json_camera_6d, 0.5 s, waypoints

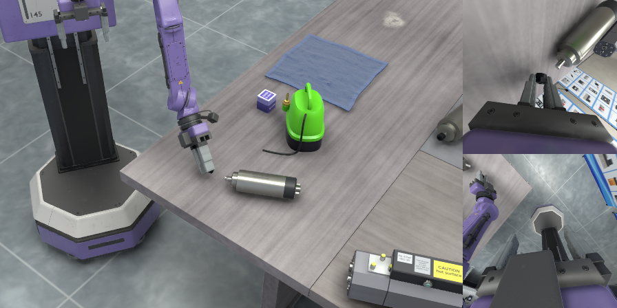R -368 -291 1509, -2 72 70, -95 21 -23, 94. L -70 39 1704, 34 94 1, 49 -17 -86, 18. Camera 2007, 2 -72 -70
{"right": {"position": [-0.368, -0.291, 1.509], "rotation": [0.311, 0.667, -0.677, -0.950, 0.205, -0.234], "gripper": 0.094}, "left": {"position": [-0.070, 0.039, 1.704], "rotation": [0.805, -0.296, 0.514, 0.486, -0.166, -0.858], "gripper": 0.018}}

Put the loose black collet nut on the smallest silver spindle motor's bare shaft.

{"right": {"position": [-0.367, -0.291, 1.509], "rotation": [0.311, 0.667, -0.677, -0.950, 0.206, -0.234], "gripper": 0.094}, "left": {"position": [-0.054, 0.059, 1.684], "rotation": [0.914, -0.375, 0.153, 0.137, -0.071, -0.988], "gripper": 0.000}}
